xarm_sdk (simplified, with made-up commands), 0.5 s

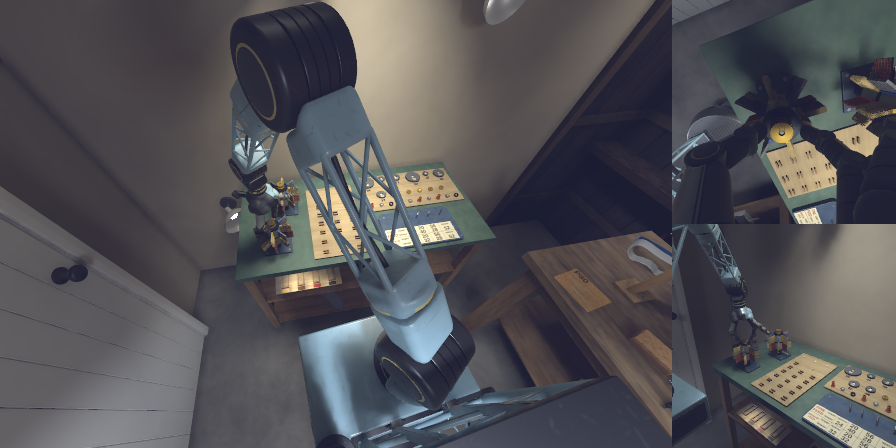R 645 274 176, 5 -3 -100, 89 -45 6, 44, tips 0 -35 176, 30 125 157, 0 32 178, -30 123 159. Camera 13 184 904, 60 -16 -79, -26 -97 0
arm.set_servo_cartesian([644.8, 273.8, 176.3, 176.6, 0.1, 63.2])
arm.set_gripper_position(246)
arm.move_thumb(0.0, -34.9, 175.6)
arm.move_index(30.3, 124.5, 157.1)
arm.move_middle(0.0, 32.5, 177.8)
arm.move_ring(-30.3, 122.9, 158.7)

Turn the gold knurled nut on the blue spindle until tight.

arm.set_servo_cartesian([645.7, 275.3, 177.0, 176.7, -0.2, 87.1])
arm.move_thumb(0.0, -34.6, 175.6)
arm.move_index(30.3, 125.5, 156.3)
arm.move_middle(0.0, 33.1, 177.6)
arm.move_ring(-30.3, 125.6, 155.9)
